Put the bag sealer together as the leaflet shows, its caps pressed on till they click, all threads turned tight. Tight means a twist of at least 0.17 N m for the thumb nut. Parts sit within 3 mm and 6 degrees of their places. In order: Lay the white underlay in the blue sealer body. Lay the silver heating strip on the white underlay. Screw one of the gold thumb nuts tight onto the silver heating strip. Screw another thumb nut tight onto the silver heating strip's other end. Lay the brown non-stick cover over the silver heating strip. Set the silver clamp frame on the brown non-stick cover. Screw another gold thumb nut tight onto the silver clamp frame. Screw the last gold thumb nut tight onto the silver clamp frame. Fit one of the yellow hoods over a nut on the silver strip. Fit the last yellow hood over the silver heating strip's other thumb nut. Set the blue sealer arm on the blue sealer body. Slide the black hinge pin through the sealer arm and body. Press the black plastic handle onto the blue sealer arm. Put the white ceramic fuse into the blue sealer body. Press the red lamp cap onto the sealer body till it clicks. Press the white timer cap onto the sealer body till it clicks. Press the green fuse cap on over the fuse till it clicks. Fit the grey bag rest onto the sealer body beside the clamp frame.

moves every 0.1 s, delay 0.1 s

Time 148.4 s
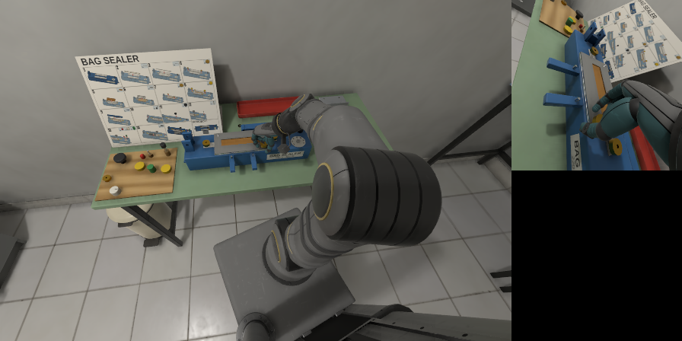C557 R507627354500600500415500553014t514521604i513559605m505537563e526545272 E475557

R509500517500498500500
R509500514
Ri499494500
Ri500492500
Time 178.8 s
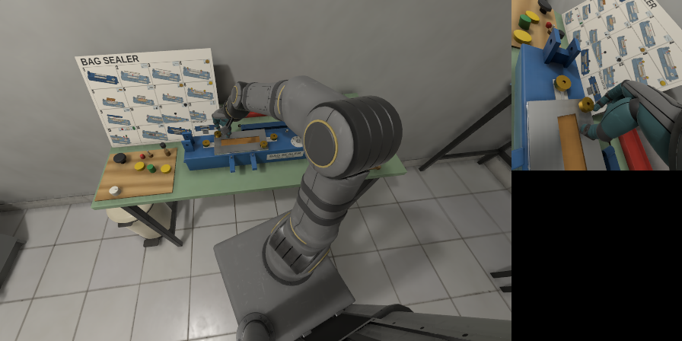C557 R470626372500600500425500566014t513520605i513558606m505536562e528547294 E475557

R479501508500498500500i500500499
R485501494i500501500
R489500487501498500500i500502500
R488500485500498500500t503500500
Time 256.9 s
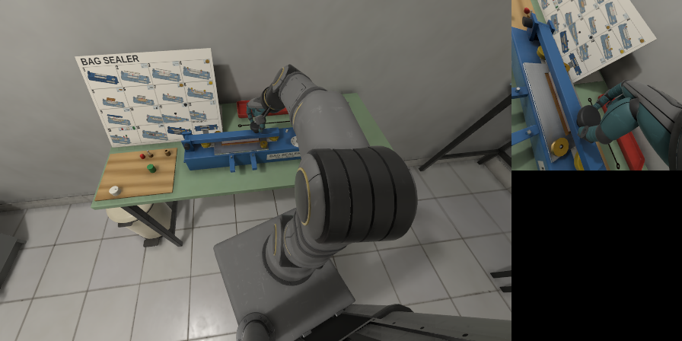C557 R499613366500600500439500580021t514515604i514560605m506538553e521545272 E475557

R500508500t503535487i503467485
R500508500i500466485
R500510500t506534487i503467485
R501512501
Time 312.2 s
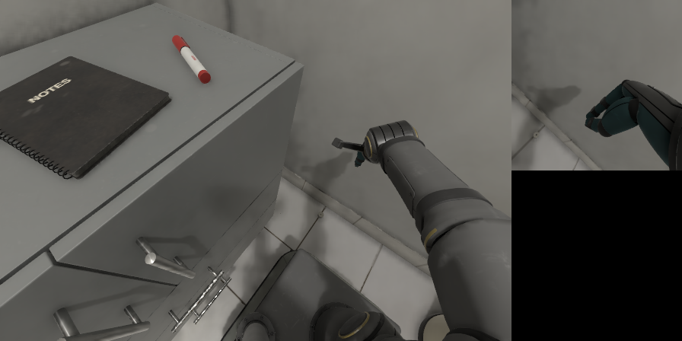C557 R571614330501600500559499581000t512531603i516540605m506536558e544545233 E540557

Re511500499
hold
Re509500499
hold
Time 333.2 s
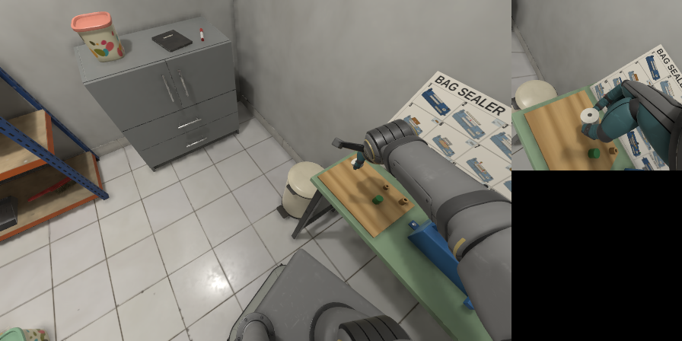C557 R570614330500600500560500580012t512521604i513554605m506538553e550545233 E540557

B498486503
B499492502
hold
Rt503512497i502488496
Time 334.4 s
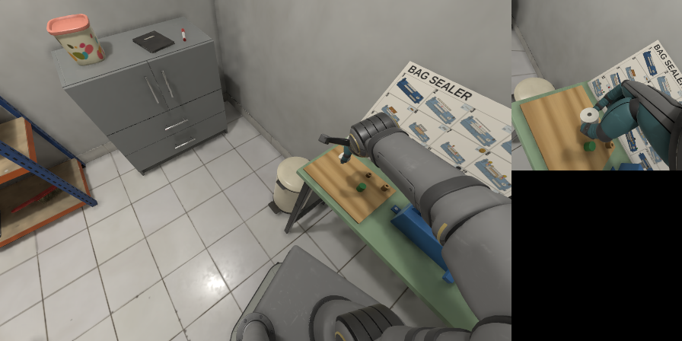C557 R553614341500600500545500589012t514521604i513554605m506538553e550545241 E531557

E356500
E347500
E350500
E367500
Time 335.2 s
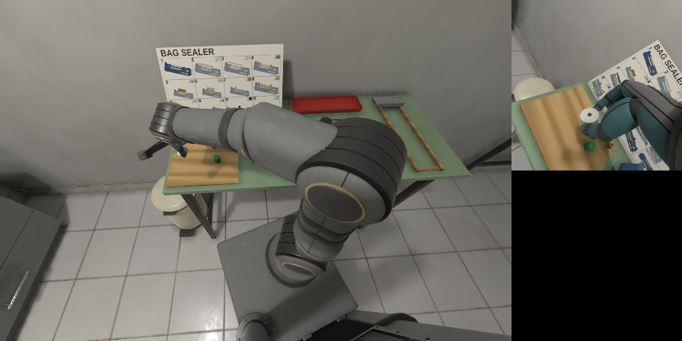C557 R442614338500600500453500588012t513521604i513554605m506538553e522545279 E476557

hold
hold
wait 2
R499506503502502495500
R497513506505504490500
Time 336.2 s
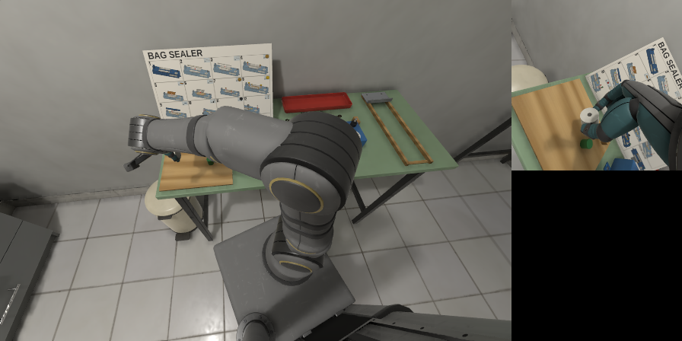C557 R439621341520598508460500592012t513521604i513554605m506538553e509547282 E475557

R494524510508507481500
R495524511508508482500
R495524511507508482500
R495524511506507482500
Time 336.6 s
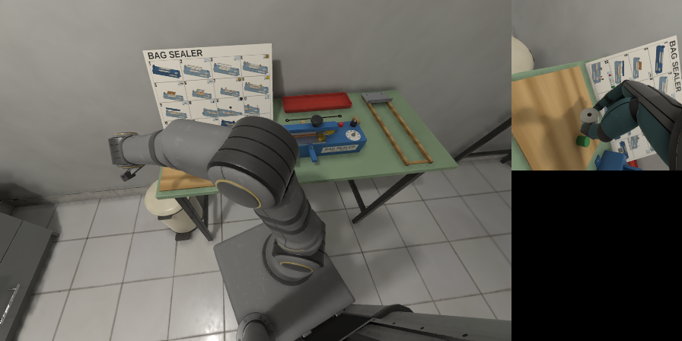C557 R438630345542590514469500595012t513521604i513554605m506538553e493552285 E475557

R494524511506507481500
R495524511505507481500t499512497
R495522510505507482500
R497520508503505485500
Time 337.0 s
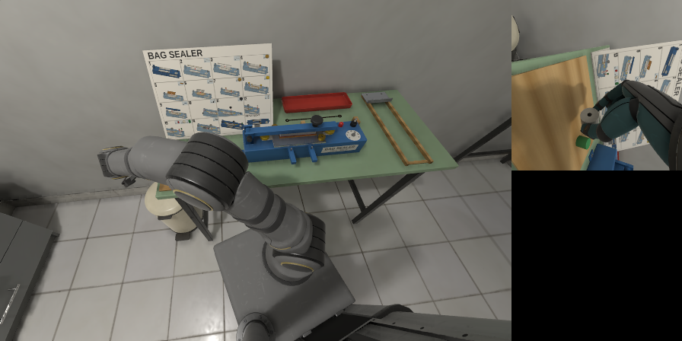C557 R437637348561578515476500597012t512521604i513554605m506538553e479563287 E475557

R498516506502503491500
R500513503501501496500
R500510502
R500508500
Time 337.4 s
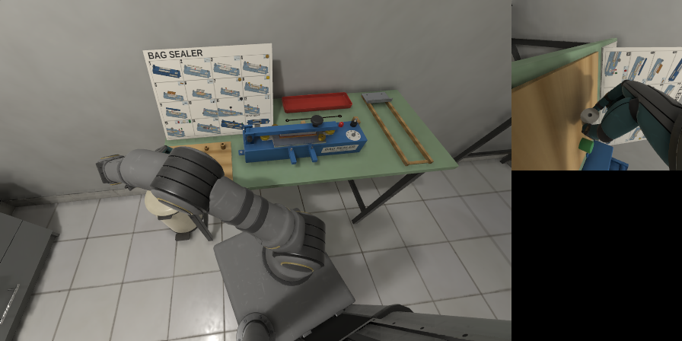C557 R436642350569571514480500598012t511521604i513554605m506538553e473569288 E475557

Rt502512497
R501502500
hold
hold
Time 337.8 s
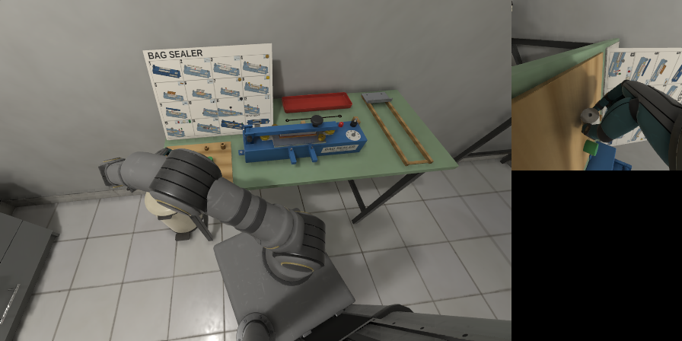C557 R436644350569571514480500598012t512521604i513554605m506538553e473570289 E475557

hold
Rt501506499i501494499
R501499500t499500500i500499500
Rt500499500i500501500
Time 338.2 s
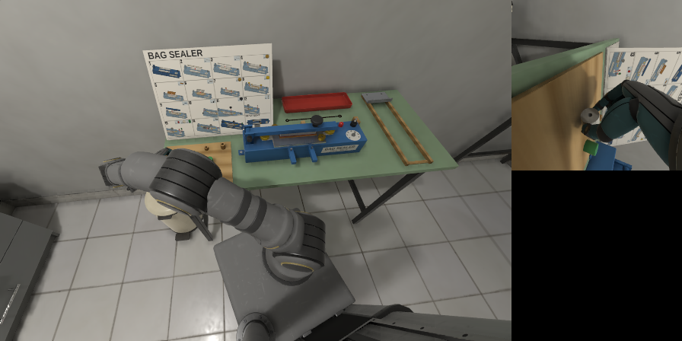C557 R436644350569571514480500598014t511520604i512555606m506538553e473570289 E475557

R501499500500500501500t500498500i500501500
R502499500498500508500t500498500i500502500
R503498501497500515500t500497500i500503500
R504497501495500521500t501495500i500508500m500499504
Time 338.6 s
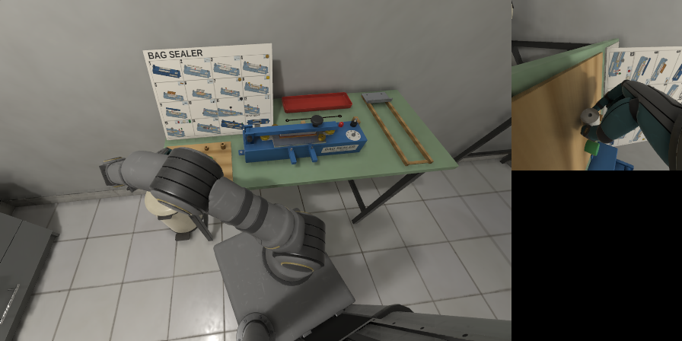C557 R437644349564576513480500598017t511518604i512557606m506538553e475567288 E475557

R504497501495500523500t501496500i500506500m500499505
R503497501495500524500t501498500
R504497501495501524500m499500505
R504497502495501523500i500501500m499500505
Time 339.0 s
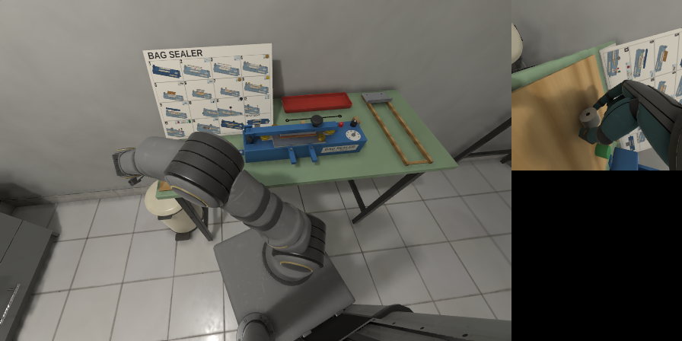C557 R437643350540591508480500598023t512515604i512563606m506537558e484558288 E475557

R505498501495500523500m500499504
R504498501495500523500m500500502
R505499501495500523500m500500501
R504499502495500523500
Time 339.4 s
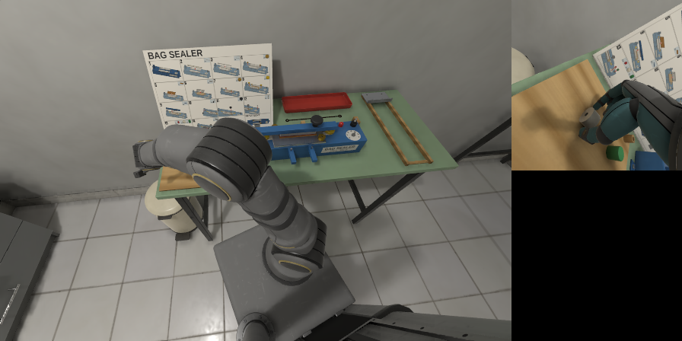C557 R437643349510599502480500598023t512515604i512564606m505537562e493553288 E475557

R505500502495500523500
R504500501495500524500
R505500501495500524500
R504500502496500524500
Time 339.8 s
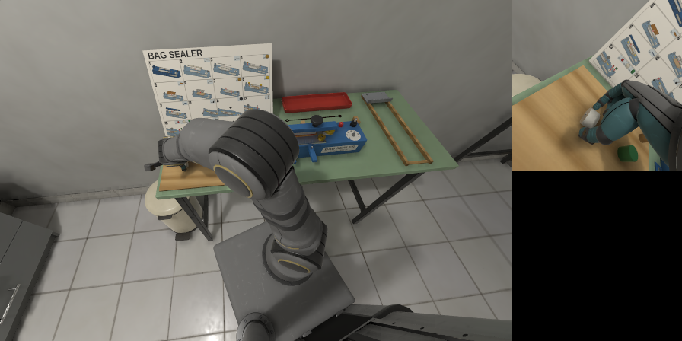C557 R437643350482598496480500598023t512515604i512564606m505537562e501550287 E475557

R505501502496500523500
R504502501495500520500
R503502499495500517500
R503501500496500516500
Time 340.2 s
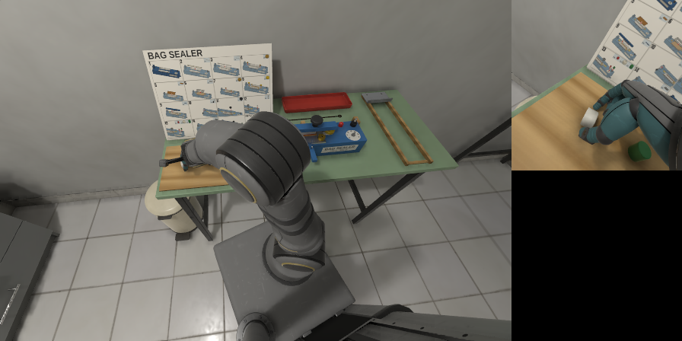C557 R438644349460591491480501598023t512515604i512564606m505537562e500549283 E475557

R502499501497500519500
R503499503497500521500e481508493
R504501503496501523500
R504502502496500522500
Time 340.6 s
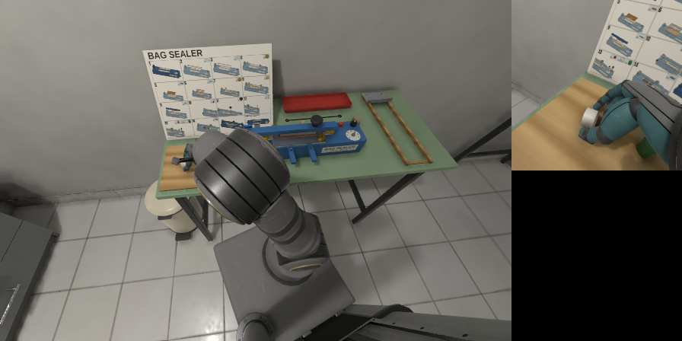C557 R438644350439578487480500598023t512515604i513564606m505537562e494552280 E475557

R503501502497500516500
hold
hold
hold
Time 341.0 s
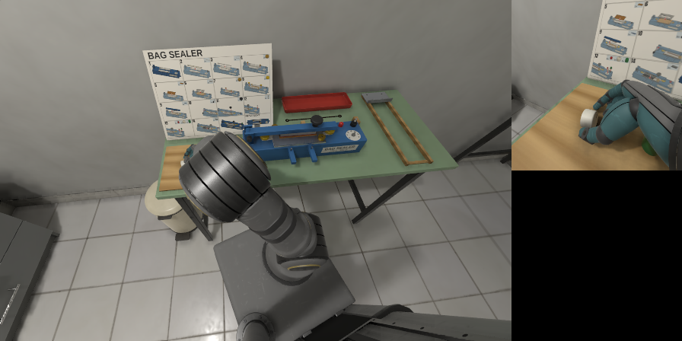C557 R438643350431571486480500598023t512515604i512564606m505537562e490553282 E475557

Rt500503500i500496500
R500500500499499500500t500505500i500494500
Ri500494500
Rt500504500i500494500
R501500501t500504500i500494500
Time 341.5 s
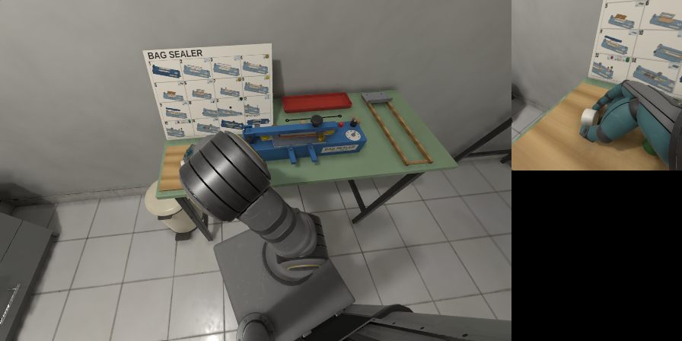C557 R438644350431571485479500598016t513519604i513559606m505537562e491553282 E475557

Ri500494500
Rt500499500i500498499
Rt500504499i501494498
Rt501509498i502490497m500500497
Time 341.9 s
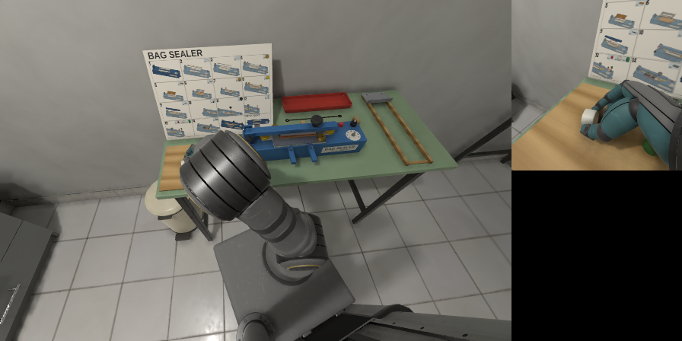C557 R438644350431571485479501598014t513519604i513556606m505537562e491553282 E475557

R501500500t501513497i502488497
hold
Rt501513497m500500497
R501500501
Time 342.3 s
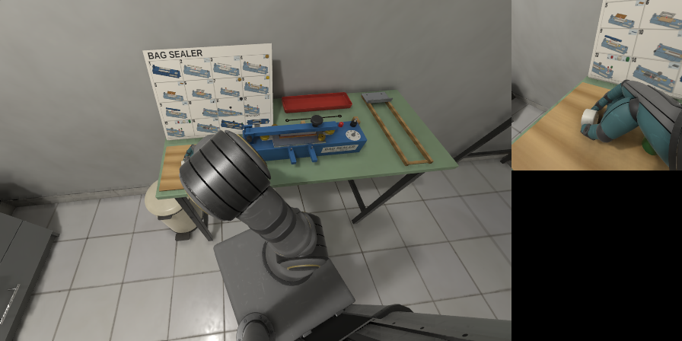C557 R438644350431571485479501598012t513521604i513554605m505537559e491553282 E475557

Rm500500497
hold
Rm500500498
R500498501501500496500
R499496500503500488500m500500498
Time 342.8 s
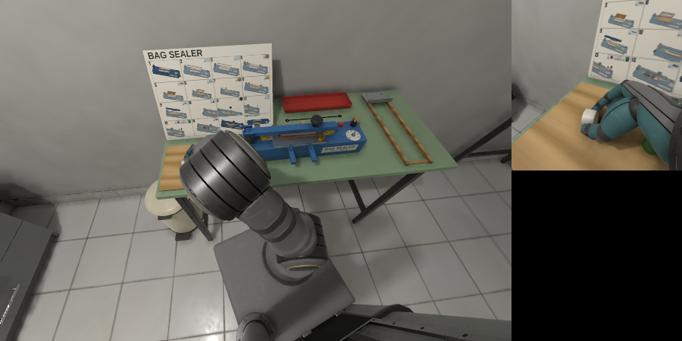C557 R438644350431571485479501598012t513521604i513554605m505537555e491553282 E475557

R498494500504499481500
R497493499505499478500
R498494500504500480500t502512497m500501498
R498496500504500485500
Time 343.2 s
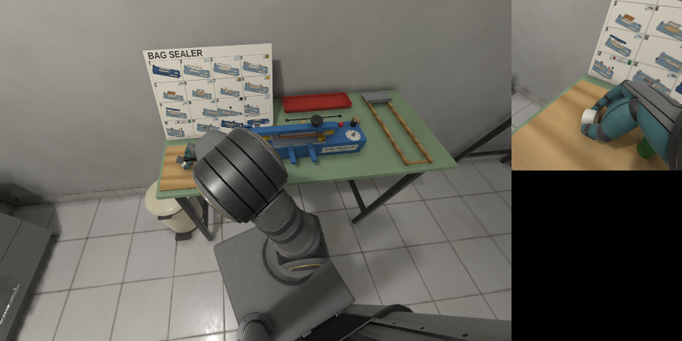C557 R438642350448584488478501598012t512521604i513554605m505537554e498550280 E475557

R499499500502500488500
R499500500501500491500
R499499502502500492500e515497516
R499497501503500493500e517497518
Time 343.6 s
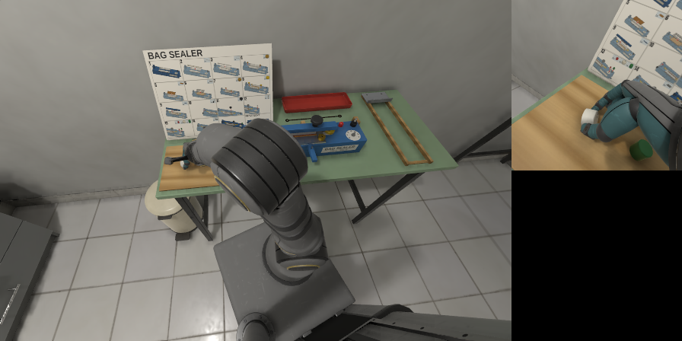C557 R438642350460591490478501598012t513521604i513554605m505538552e502549284 E475557

R499497501503500489500
R498496500504500484500
R496498498504500479500
R496500497504499477500
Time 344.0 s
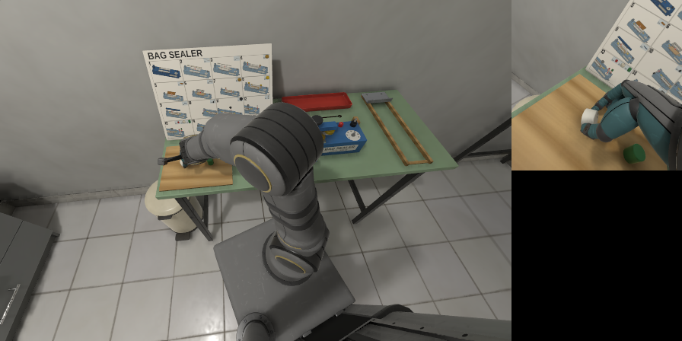C557 R438641350474596495479499598012t513521604i513554605m505538552e505548288 E475557

R496500498504500477500
R497500499504500477500
R496500500505500477500
R496500500505500477500
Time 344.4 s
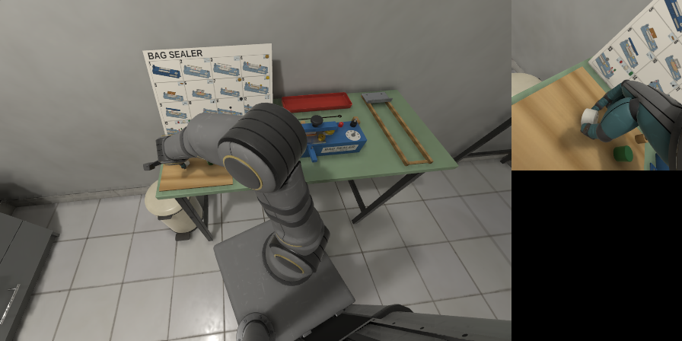C557 R437642350505600501479500598012t513521604i513554605m505538552e499551290 E475557

R496501500505500477500e477513508
R497502500505500477500e476515508
R497503500505500477500
R497503499506500477500
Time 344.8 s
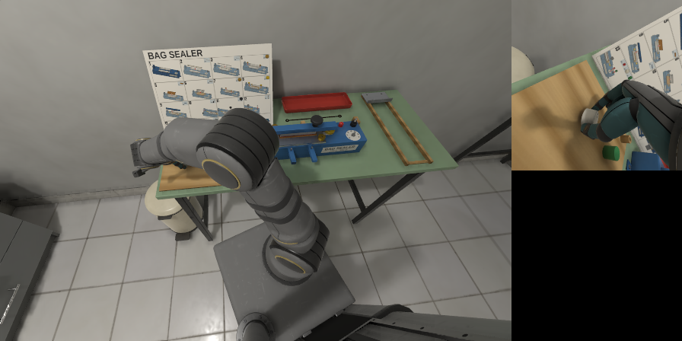C557 R437642350529595506479500598012t513521604i513554605m505538552e491556293 E475557

R497503499506500477500
R497504500506500477500
R497505500505500477500
R497505500505500477500
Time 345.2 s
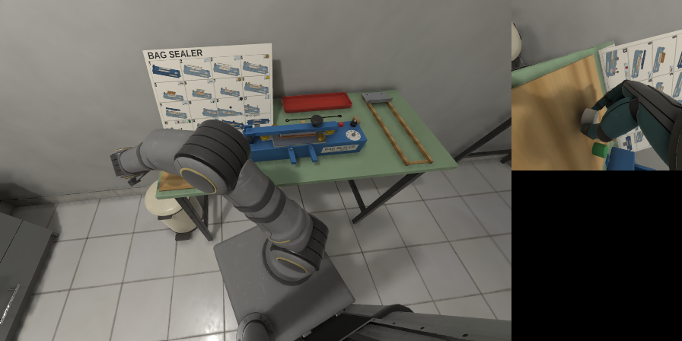C557 R437643349554583512479500598012t513521604i513554605m505538552e481563294 E475557

R499505500504500482500
R500505500
R501504501
R501503501
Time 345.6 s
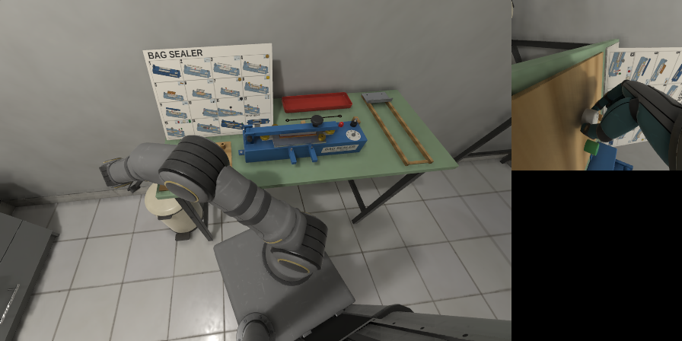C557 R437644349569570515479500598012t513521604i513554605m505538552e475569294 E475557

R500502501
hold
hold
R501500500
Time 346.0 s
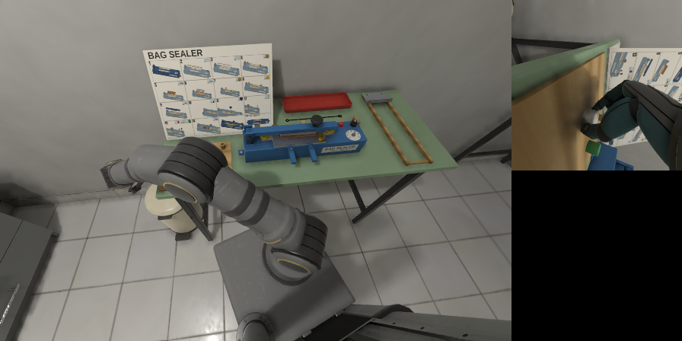C557 R436645349569571515479499598012t513521604i513554605m505538552e475569294 E475557

hold
Rt501511498i501489497
Rt500505499i500495499
Rt500499500i501500500
R501499501t500499500i501501500
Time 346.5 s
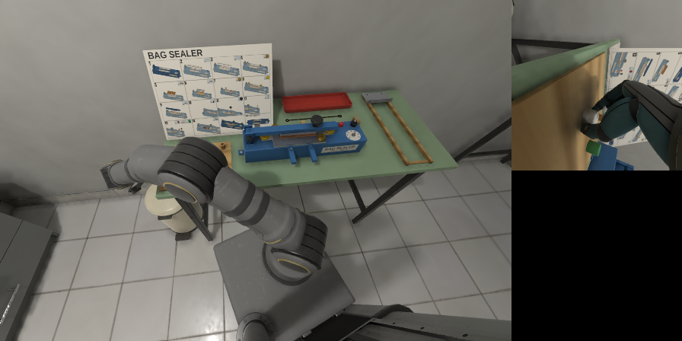C557 R436645349569571515479499598013t513520604i513555606m505538552e475569294 E475557

Rt500498500i500502500
R502498501498498505500t500498500i500502500
R502498501497496512500t500496500i500504500
R503497500495494518500t500492500i500509500m500499504
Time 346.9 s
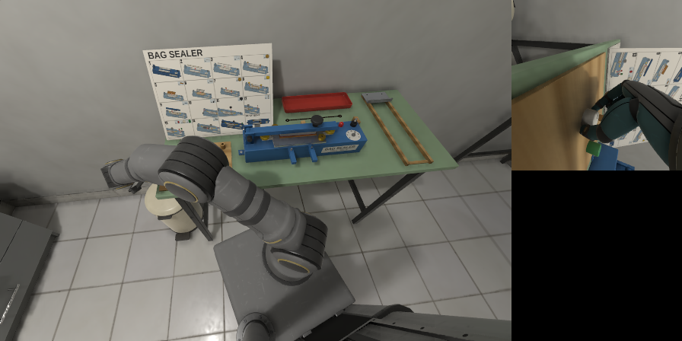C557 R437645349565574516477500597017t513518604i513558606m505538552e477567294 E475557

R504497500494493521500t500494500m500498506
R504497500494493521500t500497500m500499507
R504497500493493521500m500500505
R504497501493494521500m500500504
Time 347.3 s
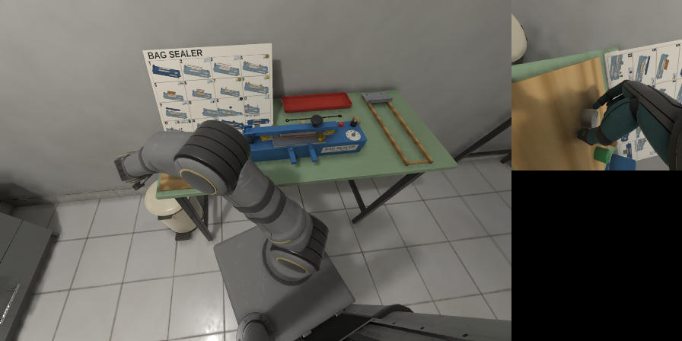C557 R437644349544589515469500595026t513512604i513566606m505536559e487558293 E475557

R504497501492494521500m500500503
R504497501492494520500
R504498501492493520500
R504498501491493520500
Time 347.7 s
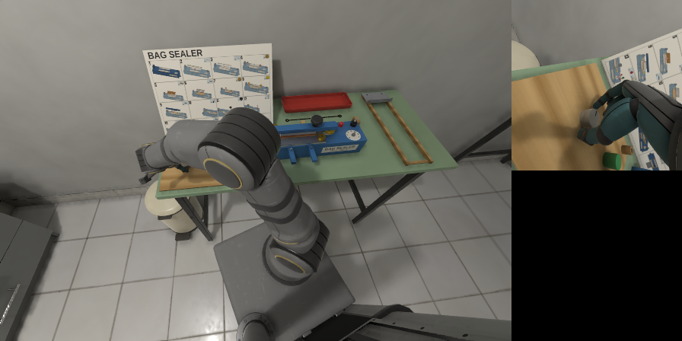C557 R437644349520598508462500592026t513512604i513566606m505536562e497552291 E475557

R504499502491493520500
R503498501493495515500
R502499501
R501499500498499503500
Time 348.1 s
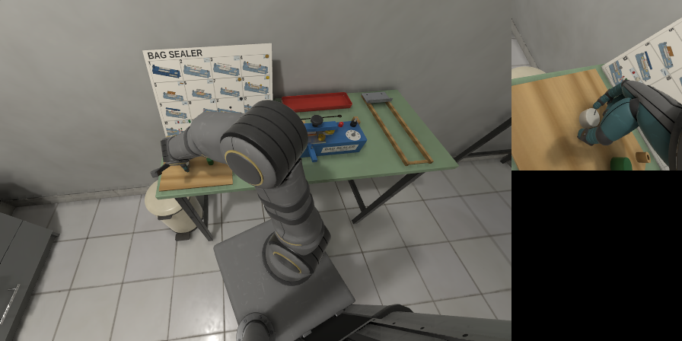C557 R437644349500600500455500590026t513512604i513566606m505536562e503550291 E475557

R501500501
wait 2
R500500501t500501500i500498499
R501500502t500505500i500494499
hold
